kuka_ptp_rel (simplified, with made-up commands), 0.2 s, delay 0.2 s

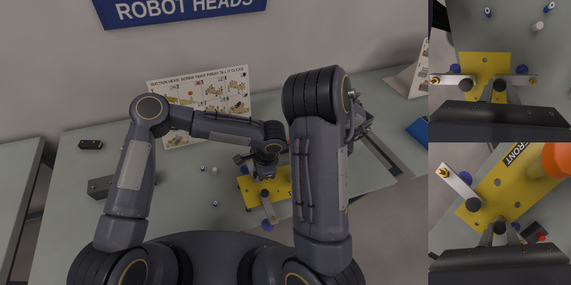R joints -25 53 -75 100 44 54 143, 438 -384 965, 0 0 -100, 39 92 0, 26. L joints -12 76 60 90 -74 80 -165, 369 -144 965, 1 0 -100, 98 21 1, 26. Torso joints 591. Base. Head 1 54. Camera 48 0 1596, 59 2 -81, 3 -100 0

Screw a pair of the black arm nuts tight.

R: PTP_REL {A1 0.01, A2 -0.04, A3 0.05, A4 -0.01, A5 -0.06, A6 -0.03, A7 0.06}
R: GRIP(41.3)
L: GRIP(41.3)
